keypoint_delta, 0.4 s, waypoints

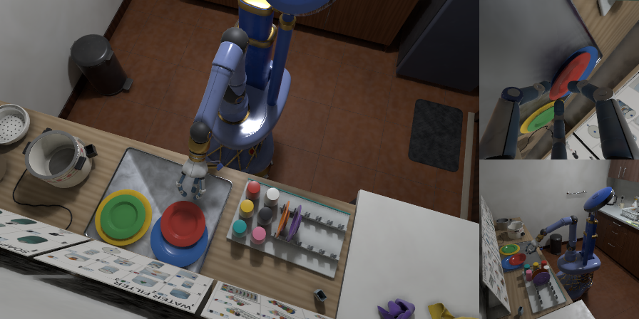R -171 1191 305, -19 74 -65, -21 -68 -71, 32, tips 0 -24 147, 21 12 147, -21 12 147. Base. Camera 1282, 1 94 34, 100 -1 0

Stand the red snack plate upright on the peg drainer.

R497537494494488481495473483t500500500i500500500m500501500 B500500500
